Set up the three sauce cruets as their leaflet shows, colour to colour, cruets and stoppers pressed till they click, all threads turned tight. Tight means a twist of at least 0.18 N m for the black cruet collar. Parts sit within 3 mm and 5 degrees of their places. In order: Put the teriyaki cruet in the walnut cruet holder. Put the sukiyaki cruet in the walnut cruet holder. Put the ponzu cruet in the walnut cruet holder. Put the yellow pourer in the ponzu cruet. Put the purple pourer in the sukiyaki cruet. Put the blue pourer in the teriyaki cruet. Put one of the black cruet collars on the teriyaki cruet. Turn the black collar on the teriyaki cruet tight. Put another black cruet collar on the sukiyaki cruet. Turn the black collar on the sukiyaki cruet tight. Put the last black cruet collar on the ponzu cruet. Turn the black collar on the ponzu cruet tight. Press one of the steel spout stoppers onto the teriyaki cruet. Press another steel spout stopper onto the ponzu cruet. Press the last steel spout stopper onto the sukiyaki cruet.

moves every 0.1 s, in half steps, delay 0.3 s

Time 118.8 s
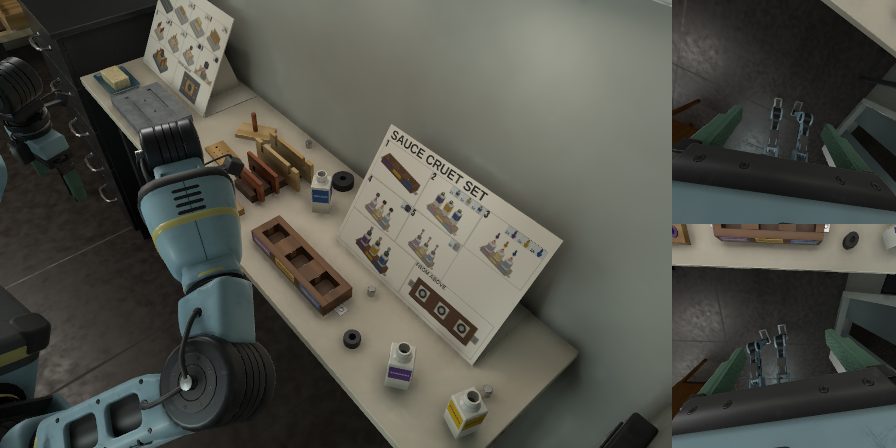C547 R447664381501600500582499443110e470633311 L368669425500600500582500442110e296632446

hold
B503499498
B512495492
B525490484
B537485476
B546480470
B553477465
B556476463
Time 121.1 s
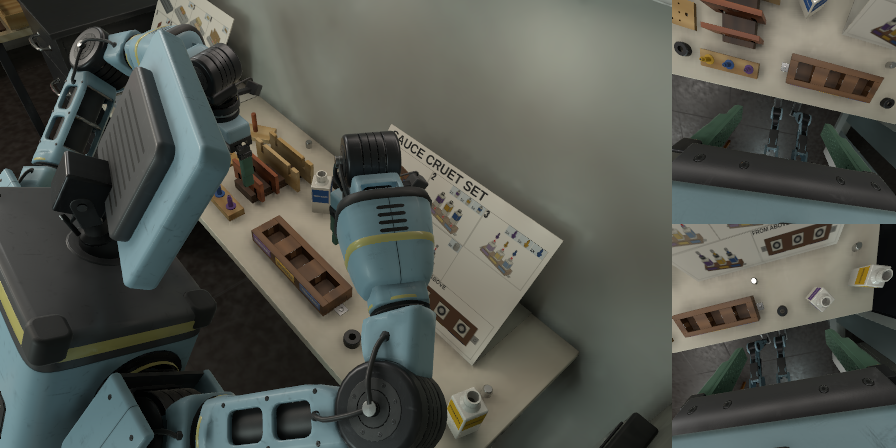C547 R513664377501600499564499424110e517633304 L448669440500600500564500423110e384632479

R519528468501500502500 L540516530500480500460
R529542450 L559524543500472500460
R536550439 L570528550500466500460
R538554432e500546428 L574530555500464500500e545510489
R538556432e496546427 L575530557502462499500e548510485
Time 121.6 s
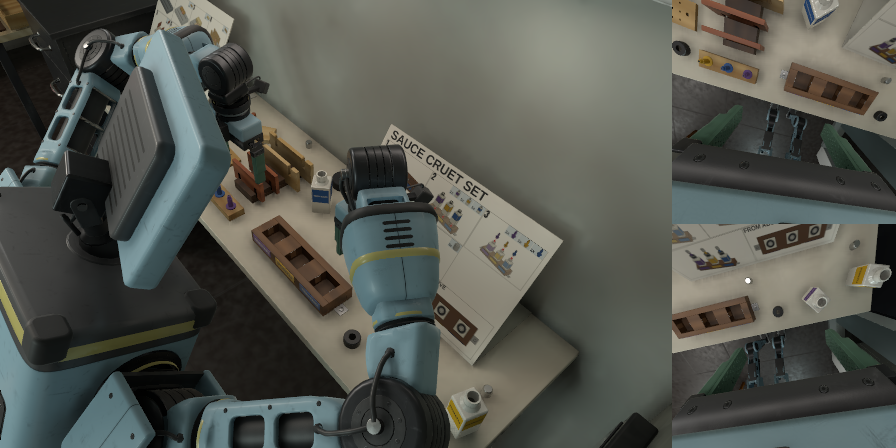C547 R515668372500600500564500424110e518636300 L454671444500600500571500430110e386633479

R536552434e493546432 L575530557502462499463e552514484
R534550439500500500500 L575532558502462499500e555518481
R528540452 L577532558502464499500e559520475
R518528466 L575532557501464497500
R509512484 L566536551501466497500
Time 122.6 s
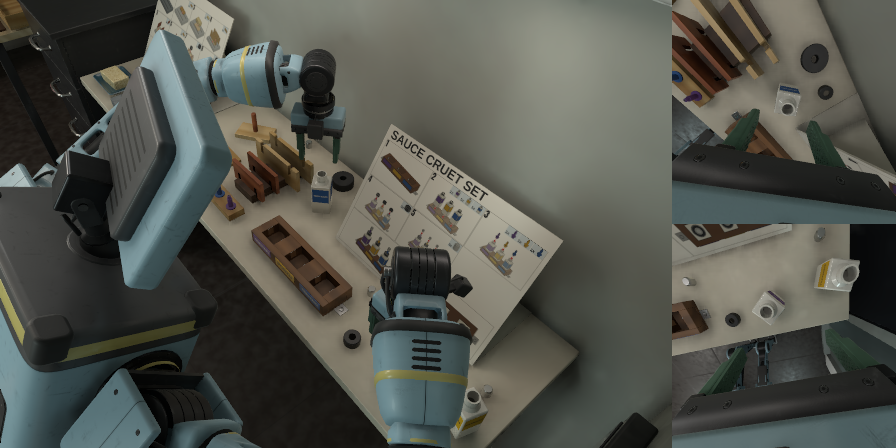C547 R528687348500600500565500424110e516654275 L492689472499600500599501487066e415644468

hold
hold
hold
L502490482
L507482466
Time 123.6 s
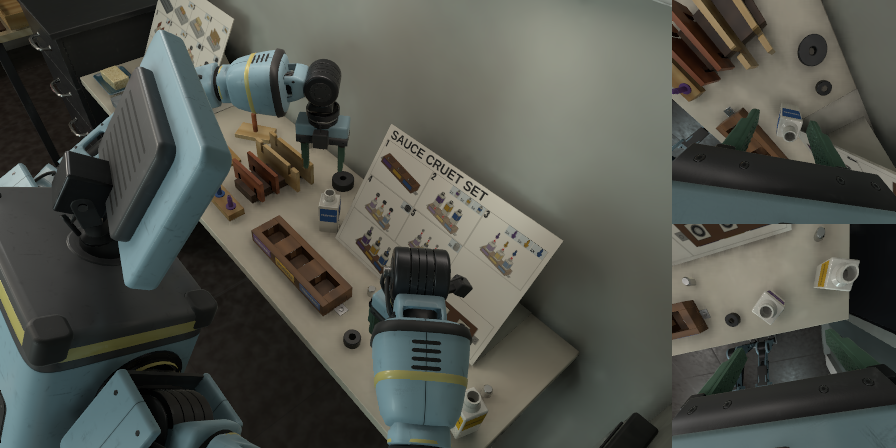C547 R528687348500600500565500424110e516654275 L493691467500600500599500487066e417645467

hold
hold
hold
L499496498500508500500
L501492496500516500500
L502494493500526500500
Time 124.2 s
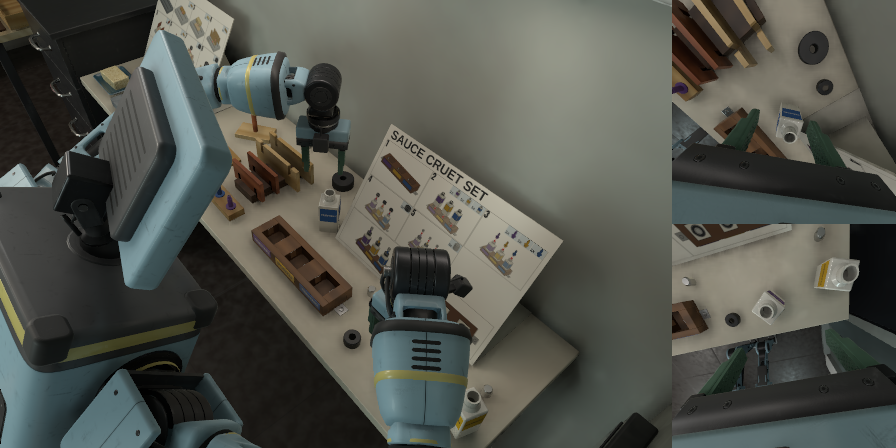C547 R528687348500600500565500424110e516654275 L493692466500600500599500487066e417645467

L504496492500534500500
L503498490500536500500
L503498490500536500500
L503500490500536500500
L503500490500536500500
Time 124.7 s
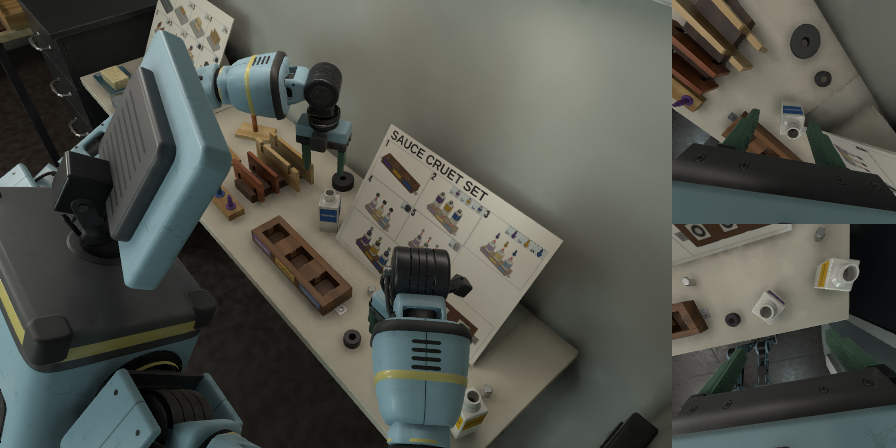C547 R528687348500600500565500424110e516654275 L494691465500600500595500469066e417645467

L504498488500536500500e502496495
L504498488500538500500
L503498490500538500500
L503500490501536502500
L503498490500536500500
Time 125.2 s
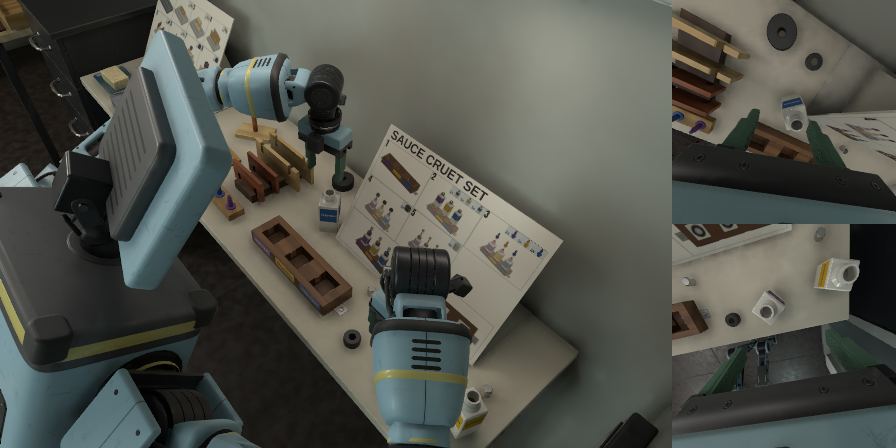C547 R528687348500600500565500424110e516654275 L495691462500600500579500439066e418646466

L503498490500536500500
L502498493500536500500
L503500490500536500500
L503500490500536500500e507498495
L503498490500536500500e506494494
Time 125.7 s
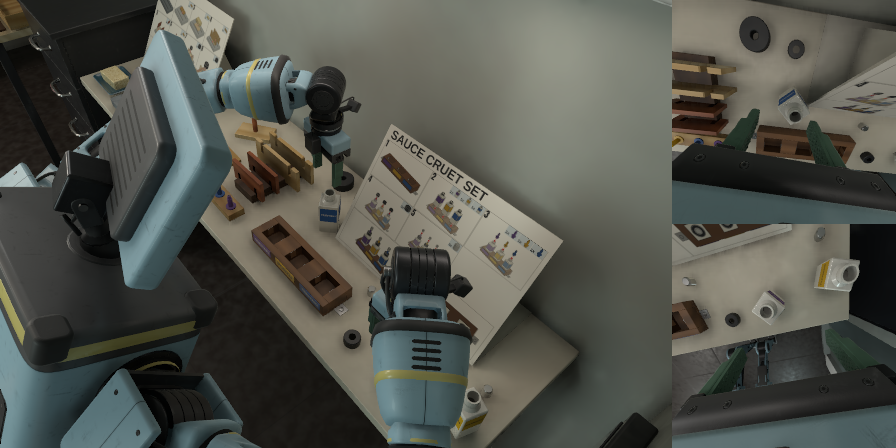C547 R528687348500600500565500424110e516654275 L495690460500600500554500416066e419646466

L503496490500536500500
L503498490500536500500
L503500490501536502500
L503500490501536502500
L503498490500534500500
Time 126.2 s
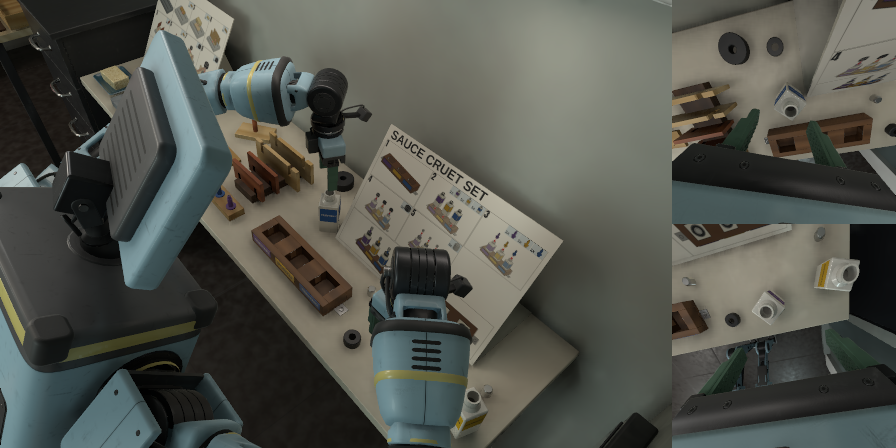C547 R528687348500600500565500424110e516654275 L496690457500600500522500402066e420646465

L504500492500528500500
L502508495500518500500
L501516497
L500514500
L500510500500500500500
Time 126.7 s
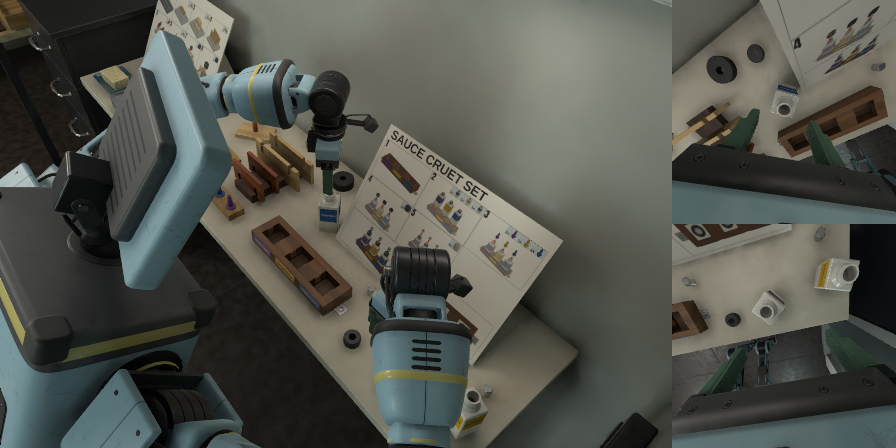C547 R528687348500600500565500424110e516654275 L497690455500600500490500400066e422647464

hold
hold
hold
L499518503
L499536503e495514510
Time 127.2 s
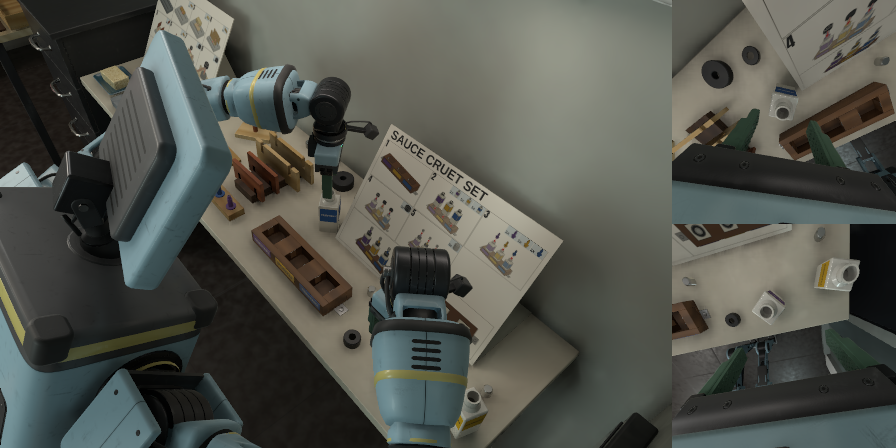C547 R528687348500600500565500424110e516654275 L497692454500600500487500401066e422649464

L501550502e497518510
L500556500e500524511
L500560500e500528511
L500556500e499524509
L499548503
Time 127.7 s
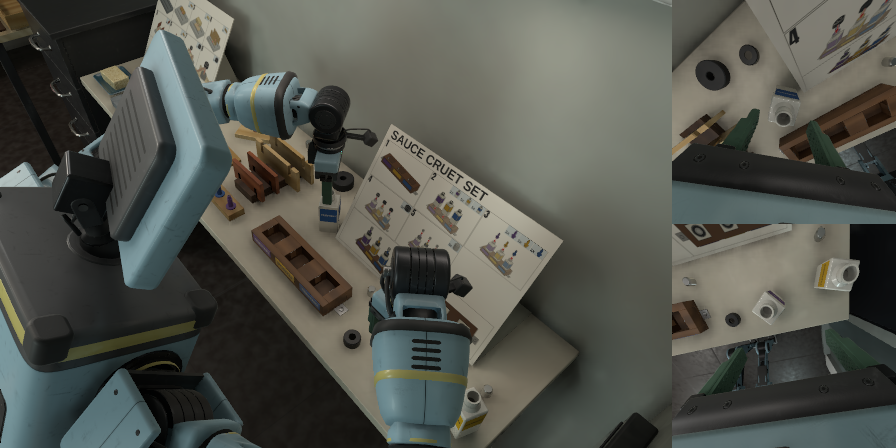C547 R528687348500600500565500424110e516654275 L497699455500600500487500401066e421651466

L499534503
L500518500
hold
hold
L500500500500500500467
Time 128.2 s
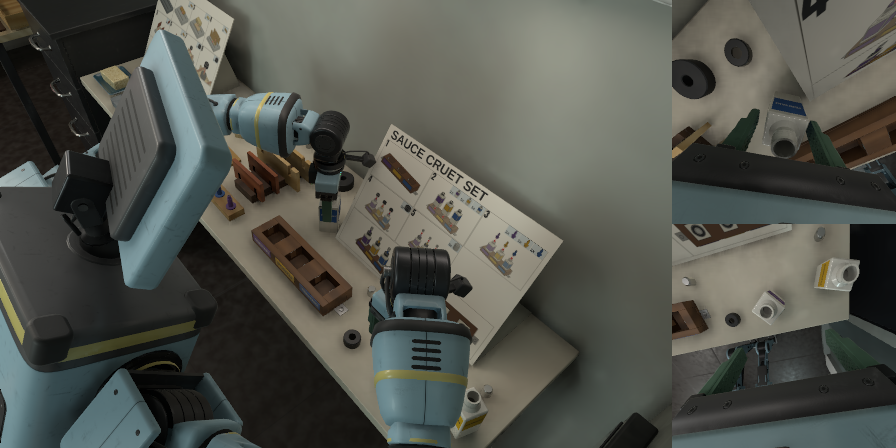C547 R528687348500600500565500424110e516654275 L497713455500600500487500401066e421658468

hold
hold
hold
hold
hold
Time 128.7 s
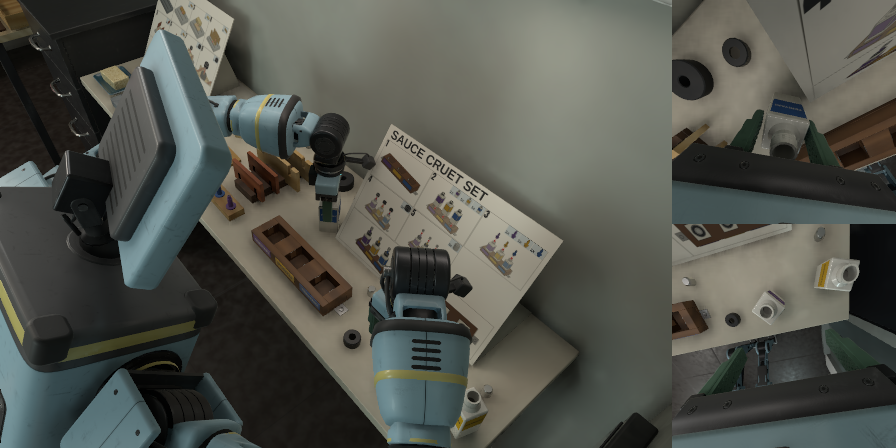C547 R528687348500600500565500424110e516654275 L497713455500600500487500401048e421658468

L500474500
L500444500
L501414497
L499402492500496500500e502452480
L499424466500484500500e503454478
L498458439500472500500e507468478
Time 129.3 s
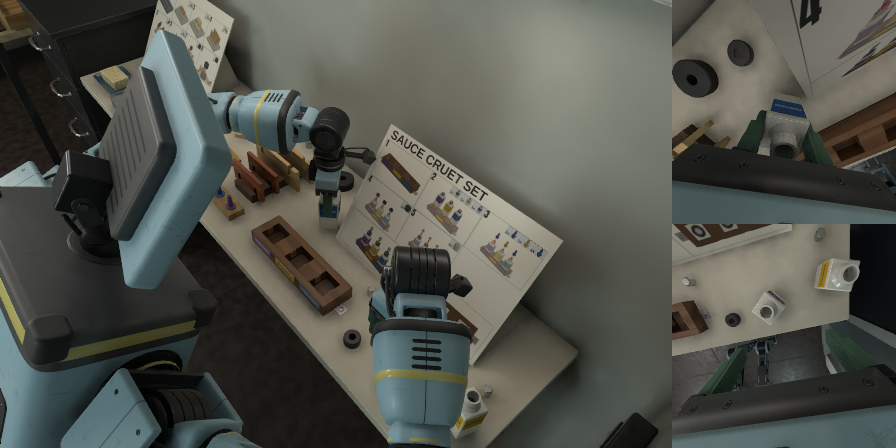C547 R528687348500600500565500424110e516654275 L497708455500600500487500401046e421656468

L499486424500466500500e510480480
L498498420500462500500
L498502422500462500500
L498504420497462499500
L498504420497462499500
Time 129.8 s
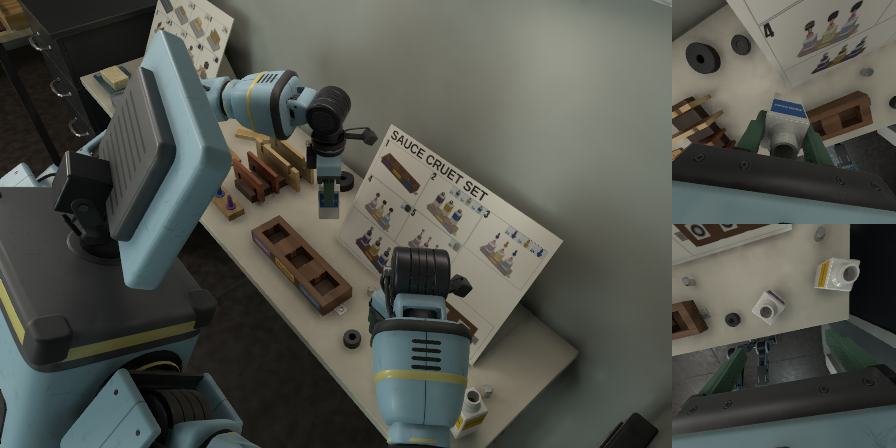C547 R528687348500600500565500424110e516654275 L497692444500600500505500400046e422646462

L498504422500462500500
L498504422500464500500e516484467
L498504422500464500500e518482462
L498510429500466500500
L497516437500470500500
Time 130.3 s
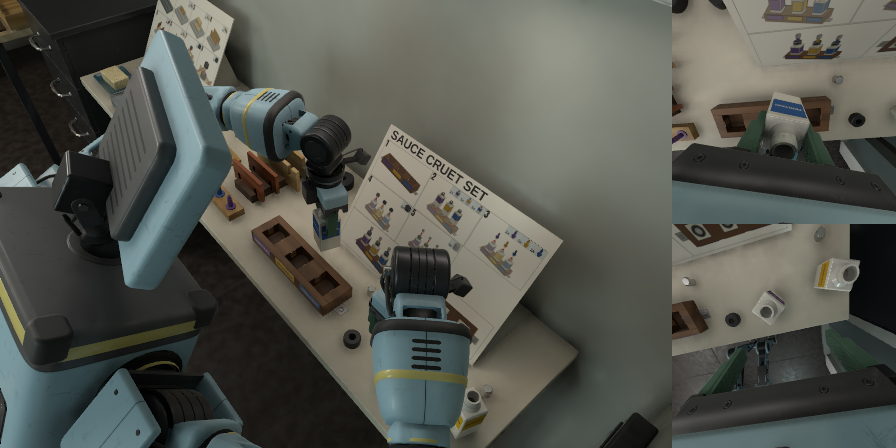C547 R528687348500600500565500424110e516654275 L496693423500600500540500408046e427644456

L498522465500482500500
L500524487
L500518500
L500508500
L500502500
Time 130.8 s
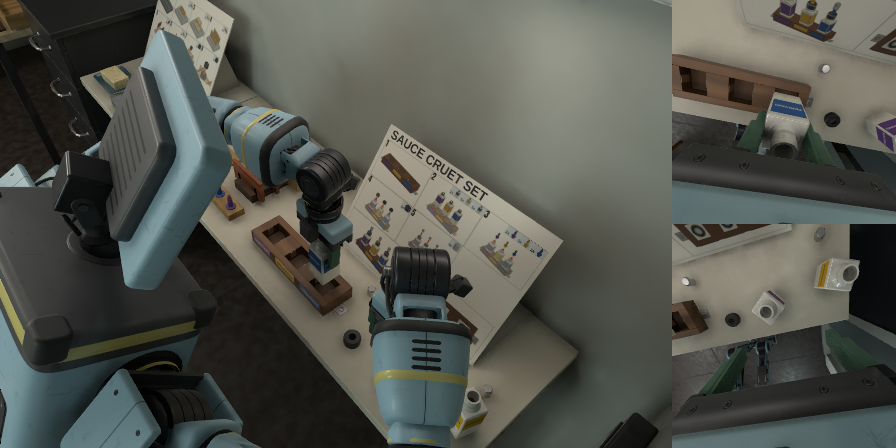C547 R528687348500600500565500424110e516654275 L495697405500600501564501423046e431642448

hold
hold
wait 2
L498518501
L497536499
L498542501e501516508
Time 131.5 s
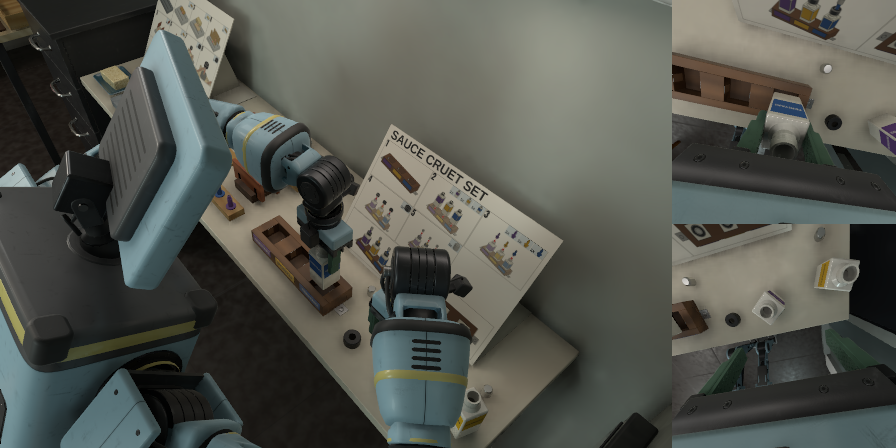C547 R528687348500600500565500424110e516654275 L495700405500600501564501423046e431644448

L500536500e503512503
L500522500e501506502
hold
hold
hold
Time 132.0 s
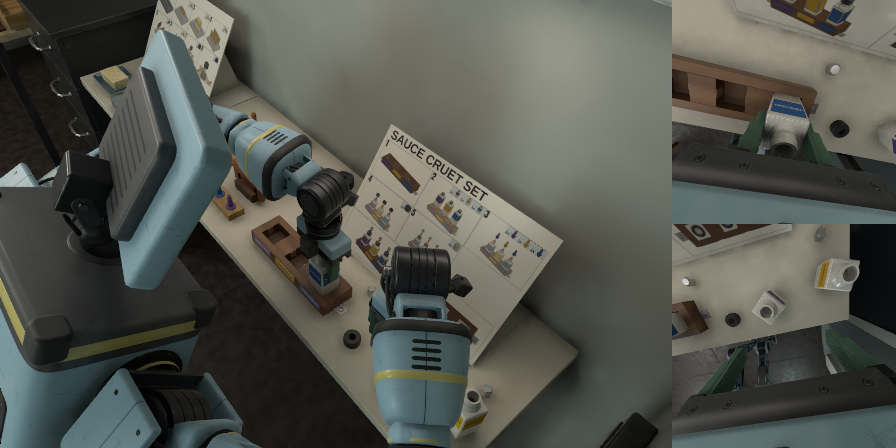C547 R528687348500600500565500424110e516654275 L495708405500600500564501423046e432647449

L500512500
L500524500
L500530500
L497528499
L497530499500500500500
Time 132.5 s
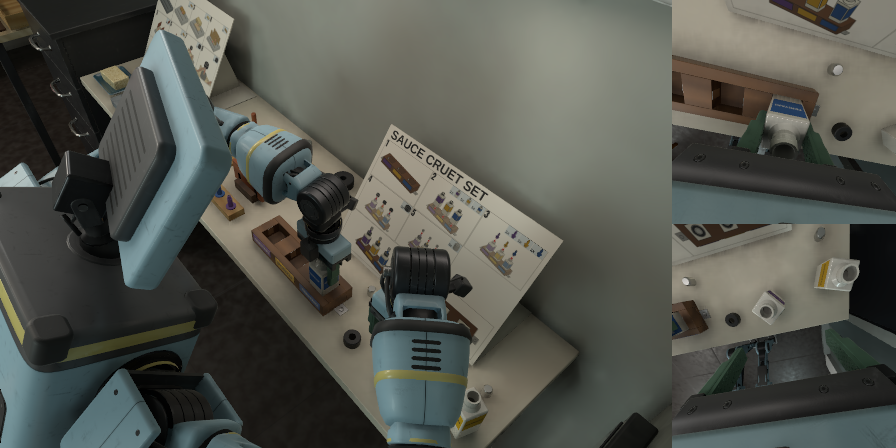C547 R528687348500600500565500424110e516654275 L495711405500600500564500423046e432648449

L497528499
L497518499
L497506499
L497498499
L497494499
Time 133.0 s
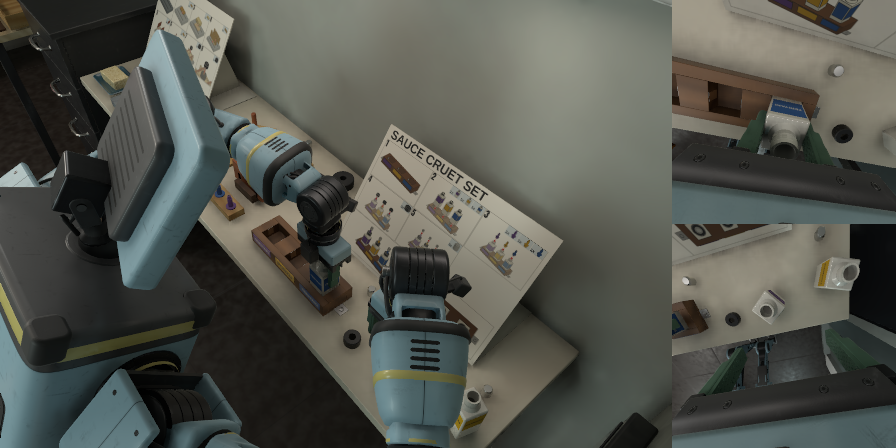C547 R528687348500600500565500424110e516654275 L495711406501600500564500423046e432649450

L497492499
hold
hold
L497494499501500502516
hold
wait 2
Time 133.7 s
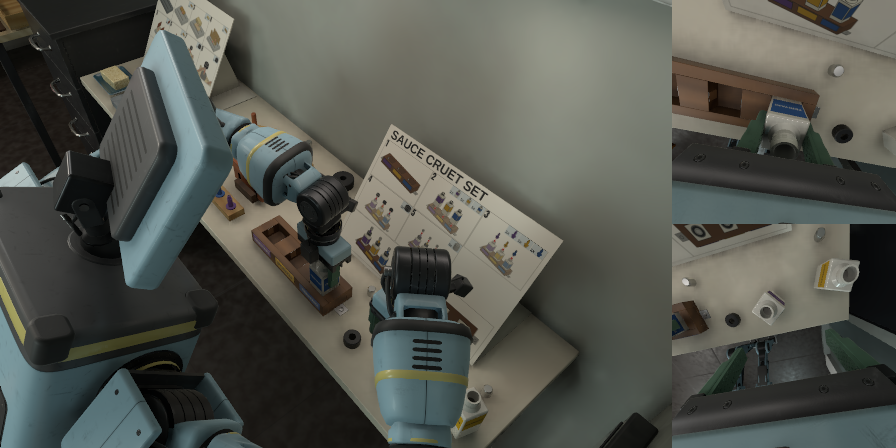C547 R529687348500600500565500424110e516654275 L495711406501600500564500423046e432649450

hold
hold
hold
R501498504500508500500 L500472500
R503496508500518500500 L498442501e490470495
R504498511500528500500 L496416506e483456495
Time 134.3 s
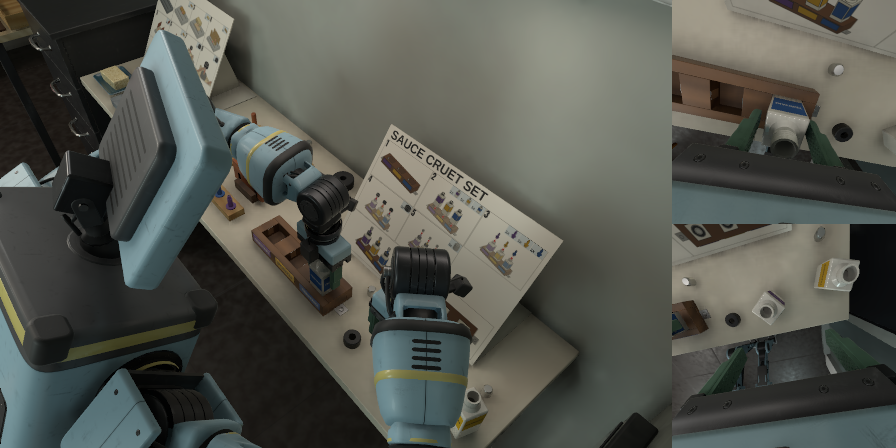C547 R528687348500600500565500424110e516654275 L495710405500600500564500423062e432649450

R503502514500534500460 L488408515e477456502
R503506516500538500460 L467424539e463462528
R506506517500538500465 L446456565e444478560
R507504519500538500500 L435478582e431486575
R504506518500536500500 L430494586498500501500e428494574
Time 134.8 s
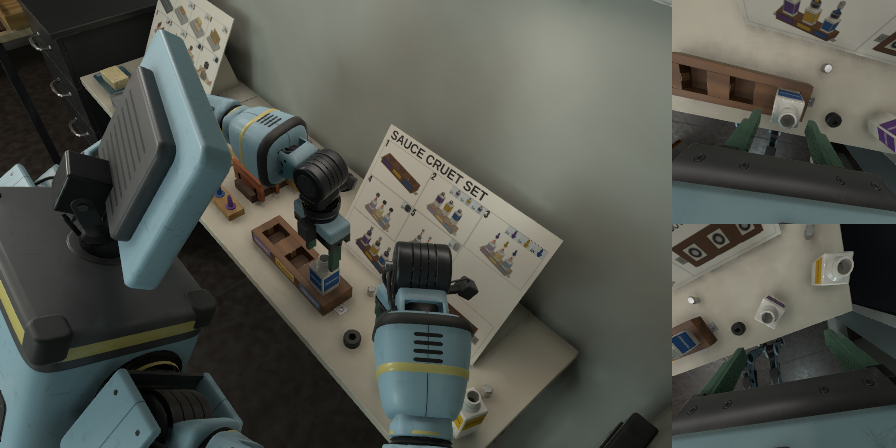C547 R529687350500600500549500413101e517653277 L494694407500600500564500423062e429640449

R503508516500536500500 L430500586e423500571
R505508515500538500500 L430500586e419506566
R505506515500538500500 L430498584e419508558
R505504515500538500500 L428498586e415512555
R503504516500534500500 L430498586e415514549
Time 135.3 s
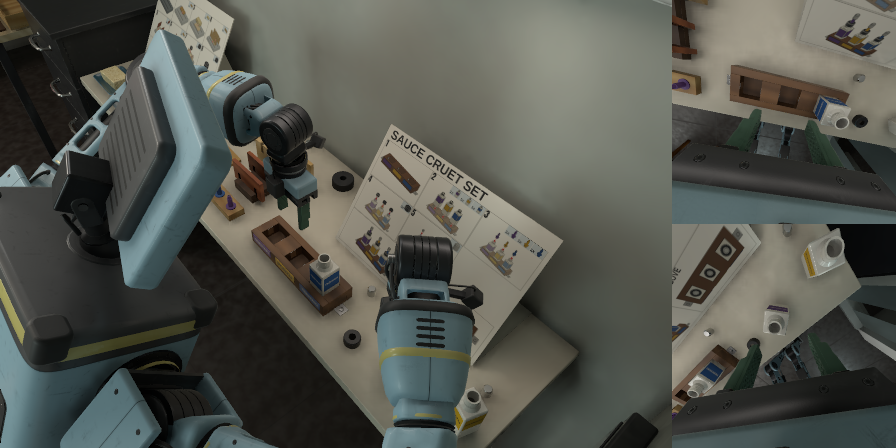C547 R530689355500600500515500401066e518651280 L477688428500600500564500423062e411637468

R505508513500530500500 L430500584e415514540
R503514508500520500500 L430500586
R501516502500508500500 L430500586
R500514500 L430500586
R500508500 L430498584e417518516
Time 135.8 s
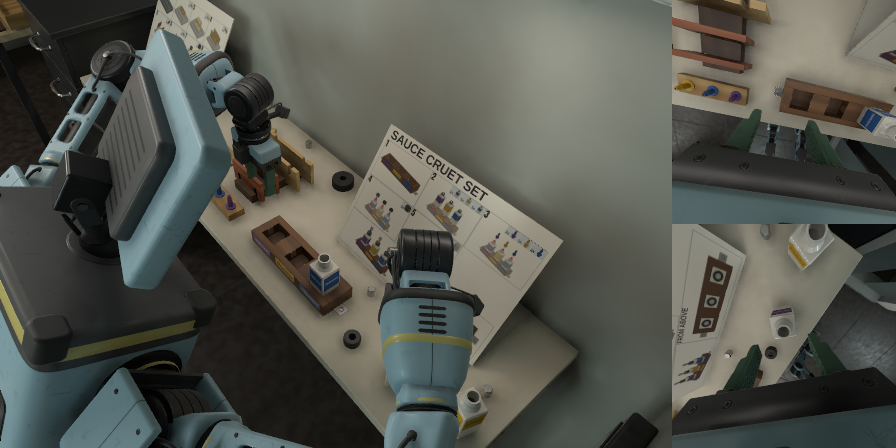C547 R532690359500600500482500402066e519650284 L458688451501600500564499423062e388640482

R500504500500500500500 L430498584
R500502500 L428498586
L432500583
L435498582
L448498563
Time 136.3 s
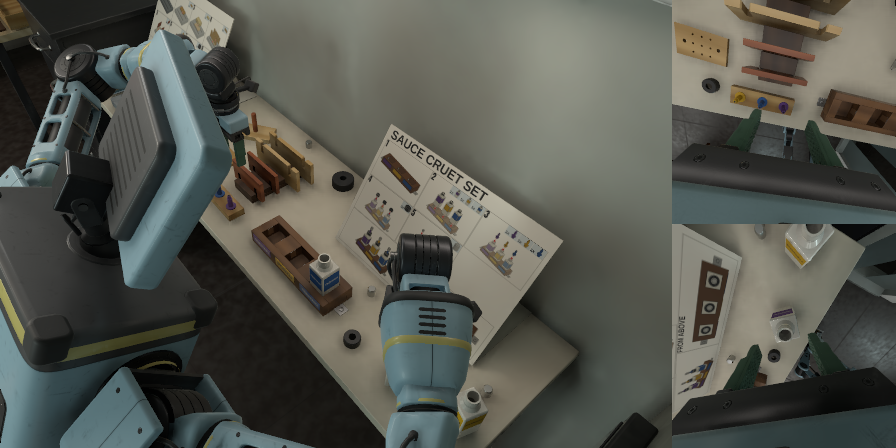C547 R532693359500600500478500402066e519651283 L439687474501600500564499423062e365647489

L463498545e469504496
L483500523e484500497
hold
L500500500
hold
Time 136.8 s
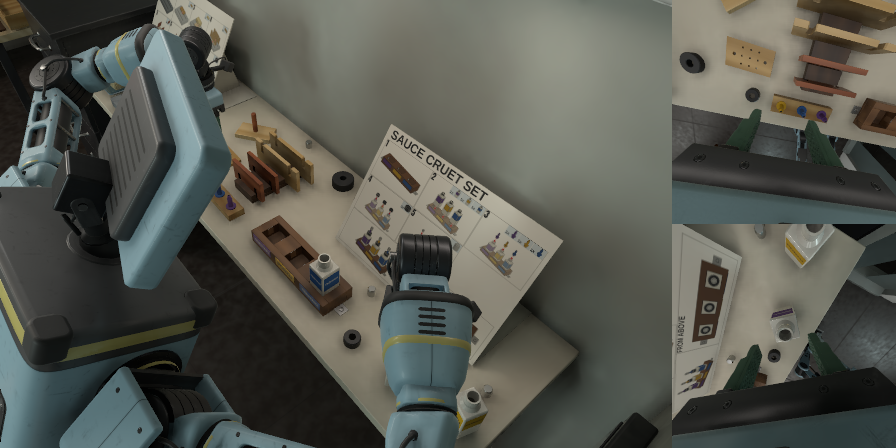C547 R532693359500600500478500402066e519651284 L424687493500600500564499423062e350652489

R500502500
R503516497500498500500
R506534494500496500500
R506548494
R503554497
R500558500e502516493
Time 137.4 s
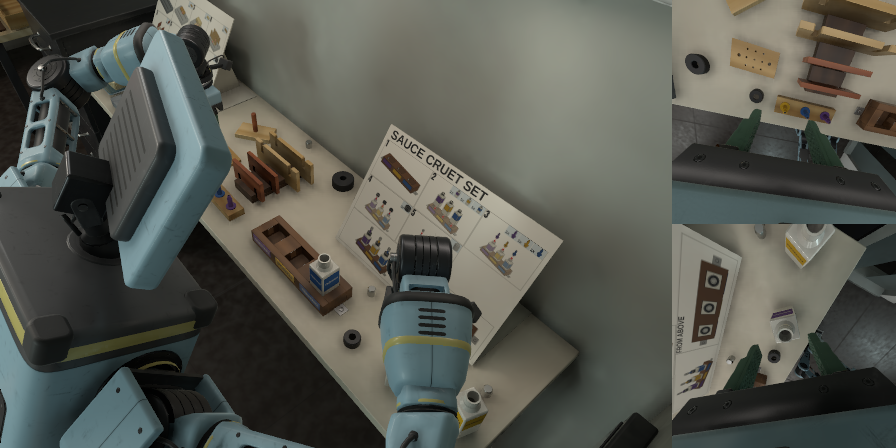C547 R532695359500600500479500402066e519652283 L423687494500600500564500423062e349653489

R498556501e501510497
R500546500
R502534499
R500518500
hold
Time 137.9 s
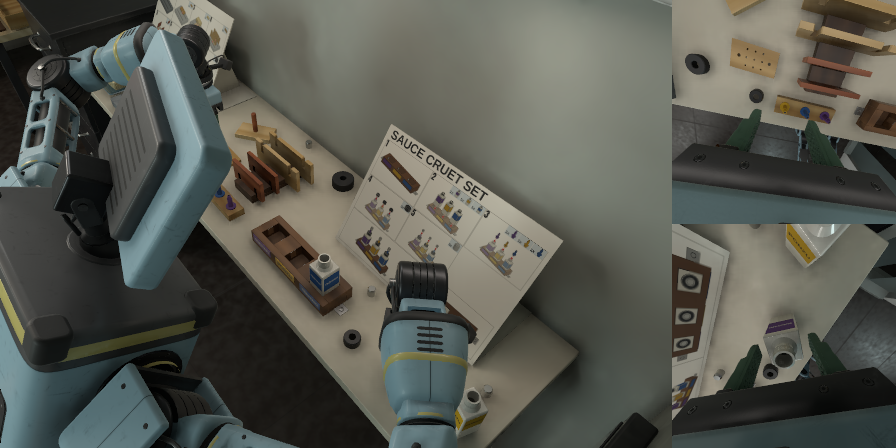C547 R533709358500600500480500402066e520656282 L424687494500600500564500423062e349652489

R500500500
R500500500500500500467
hold
hold
hold
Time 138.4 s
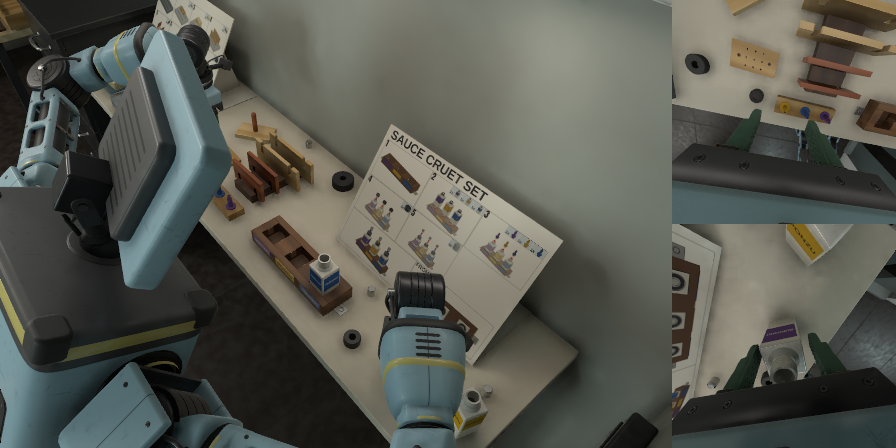C547 R533714358500600500480500402066e520658281 L424687494500600500564500423062e349652489

hold
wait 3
R500474500
R500444500
R498416501
R489404506500498500500
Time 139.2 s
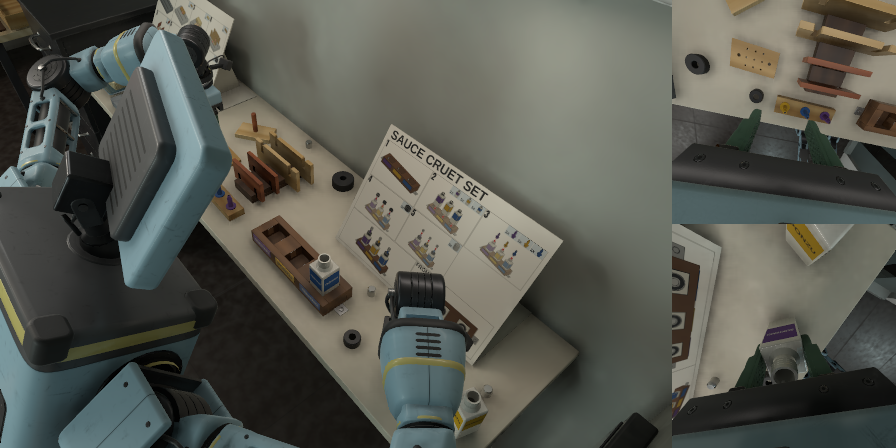C547 R533713358500600499480499402046e520658282 L424687494500600500564500423062e349652489

R462424524500490500500e498460524
R432456543500480500500e501458538
R417484552500476500500
R412496556500476500500
R408502558500474500500
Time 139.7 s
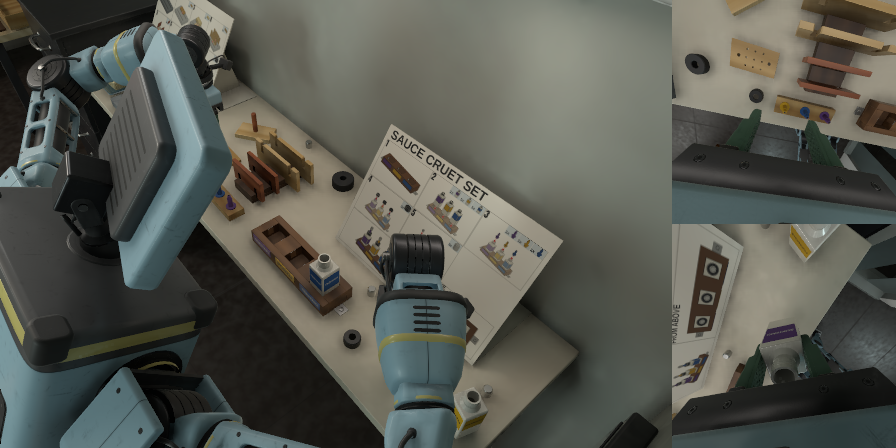C547 R527693362500600500485500401046e520651284 L424687494500600500564500423062e349652489

R408504558500474500500e503472571
R408504558501476502500e497466575
R408502558501476502500
R410502557500474500500
R408502559500474500500
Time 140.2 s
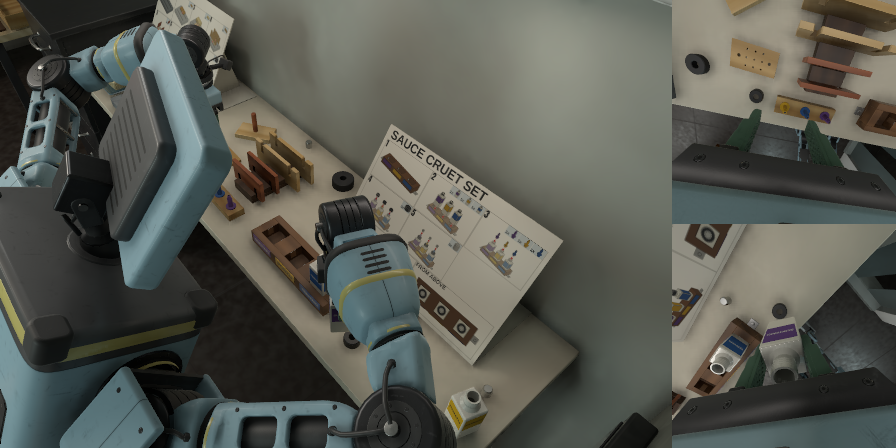C547 R503693377501600500509500400046e521643300 L424687494500600500564500423062e349652489

R412502564501474502500e479478596
R419502573501474502500e472480601
R433502582500474500500e468488602
R446502593500474500500e463496602
R463502600501476502500
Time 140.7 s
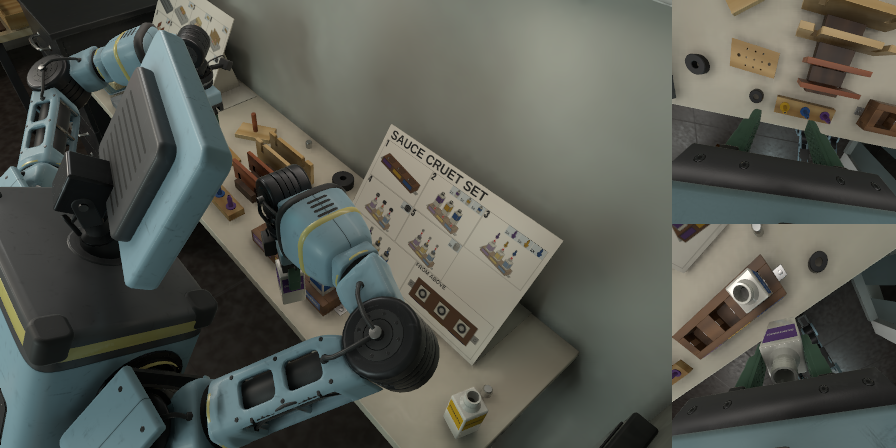C547 R479693394500600500532500405046e518636324 L424687494500600500564500423062e349653489

R477500605503478501500
R489502610502478499500
R498502609502478499500
R501508599502482499500e454520569
R501514582502486499500e458520557
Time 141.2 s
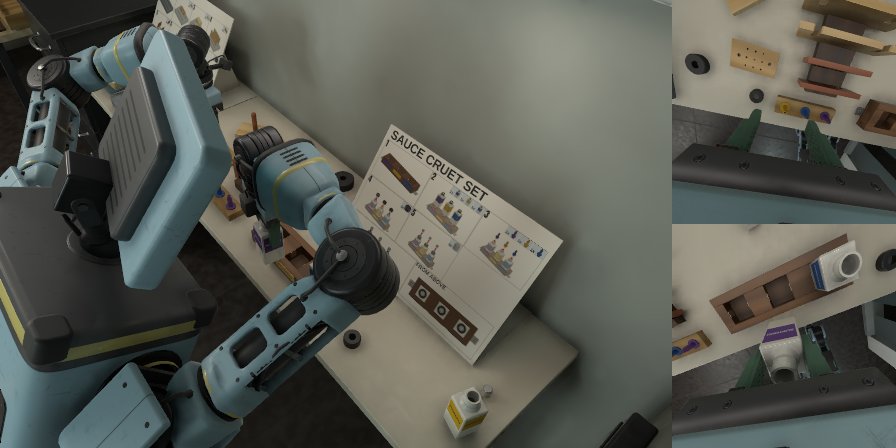C547 R468694420500600499553500415046e508636352 L424687494500600500564500423062e349652489

R503520550502490499500e475518536
R505524520
R505518502
R504508499
R502502499
